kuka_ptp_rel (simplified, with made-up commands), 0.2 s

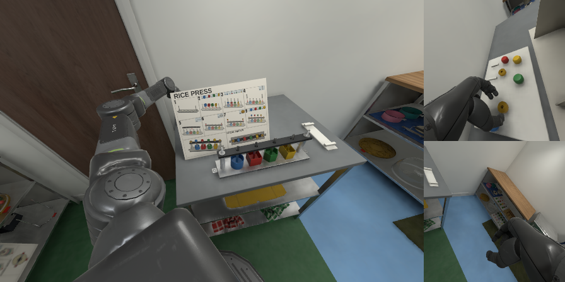R joints 140 71 -104 103 -89 82 -148, 473 -369 324, 1 0 -100, 100 0 1, 12, tips 14 28 125, 15 66 126, 6 43 74, -10 41 66, -22 39 60. L joints 70 82 -70 49 116 -55 -42, 441 714 55, 0 -2 -100, -100 -1 0, 43, tips 15 -18 124, 24 -75 125, 6 -76 125, -10 -40 66, -22 -39 60. Torso joints 229. Base. Head 50 41. Camera 96 66 520, 42 58 -70, 76 -64 -8

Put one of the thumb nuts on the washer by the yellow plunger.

L: PTP_REL {A1 -0.76, A2 -0.04, A3 -0.35, A4 0.50, A5 -0.12, A6 1.30, A7 0.68}
L: GRIP(42.8)
